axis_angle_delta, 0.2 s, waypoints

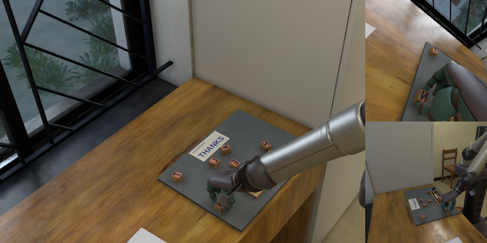R 446 298 35, 5 0 -100, 98 -18 5, 13, tips 15 27 124, 15 66 126, 7 43 74, -10 40 66, -22 39 60. Camera -25 982 1040, 49 -58 -65, -79 -61 -6

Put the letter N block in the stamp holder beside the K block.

position: 0.0 0.0 0.0; gripper: 0.0; thumb: 0.1 0.4 -0.1; index: 0.1 -0.5 -0.2; middle: 0.0 0.0 0.0; ring: 0.0 0.0 -0.1; little: 0.0 0.0 -0.1
